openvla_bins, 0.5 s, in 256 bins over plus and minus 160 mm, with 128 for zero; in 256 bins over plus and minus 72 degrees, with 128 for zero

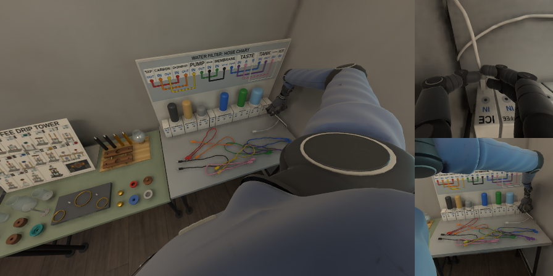R 560 -206 1227, -3 56 82, -98 15 -13, 4, tips 0 -17 159, 15 3 159, -15 16 161. Base. Head -34 52. Camera 903, 0 -61 -79

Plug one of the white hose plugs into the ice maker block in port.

128 128 129 128 128 128 0 128 122 131 128 132 131 128 133 131 128 128 128 128 128
